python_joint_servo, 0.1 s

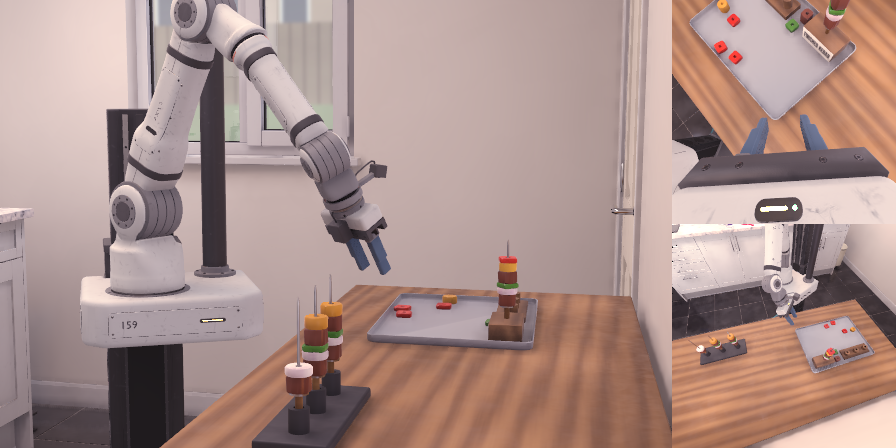R joints -40 19 119 44 44 71, 351 379 150, -22 44 -87, 90 43 -1, 46. Torso joints 510. Base. Camera 1973 -102 432, -96 25 -12, 25 97 0
arm.servo_j([-0.690, 0.332, 2.083, 0.770, 0.760, 1.237])
arm.gripper.move(0.046)
torso.move(0.510)
base.move(0.000, 0.000, 0.000)

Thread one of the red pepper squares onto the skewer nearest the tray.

arm.servo_j([-0.809, 0.369, 2.067, 0.787, 0.751, 1.209])
